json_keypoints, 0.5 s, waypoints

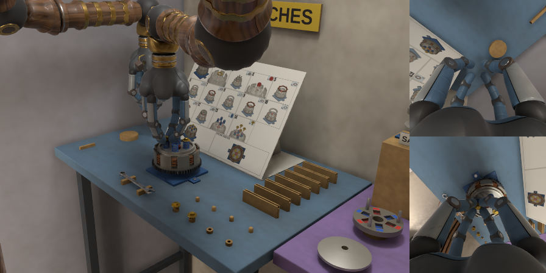R 501 405 927, 0 -1 -100, 35 -94 0, 15, tips 0 -16 179, 17 0 180, 1 19 180, -18 0 180. L 614 642 934, 0 0 -100, -100 6 0, 26, tips 0 23 179, 23 0 179, 0 -23 179, -23 0 179. Base. Camera -71 -396 1307, 62 70 -36, 75 -66 1
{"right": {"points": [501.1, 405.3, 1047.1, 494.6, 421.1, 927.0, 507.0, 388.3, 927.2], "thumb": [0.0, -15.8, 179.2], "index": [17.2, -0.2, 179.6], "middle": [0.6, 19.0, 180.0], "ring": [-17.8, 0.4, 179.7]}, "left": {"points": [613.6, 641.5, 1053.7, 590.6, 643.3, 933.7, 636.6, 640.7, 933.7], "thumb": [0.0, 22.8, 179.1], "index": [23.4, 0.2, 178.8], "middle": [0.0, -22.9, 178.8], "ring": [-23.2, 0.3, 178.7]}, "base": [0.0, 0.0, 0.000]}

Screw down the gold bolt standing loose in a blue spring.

{"right": {"points": [500.5, 405.2, 1053.7, 499.4, 416.2, 933.7, 500.2, 393.2, 933.8], "thumb": [0.0, -14.2, 177.9], "index": [12.3, -1.4, 176.8], "middle": [0.4, 9.8, 175.9], "ring": [-12.5, -1.1, 177.3]}, "left": {"points": [614.0, 641.9, 1053.3, 590.7, 643.6, 933.3, 637.2, 641.0, 933.3], "thumb": [0.0, 22.5, 178.7], "index": [23.5, 0.2, 178.6], "middle": [0.0, -23.3, 178.9], "ring": [-22.8, 0.3, 178.7]}, "base": [0.0, 0.0, -0.001]}
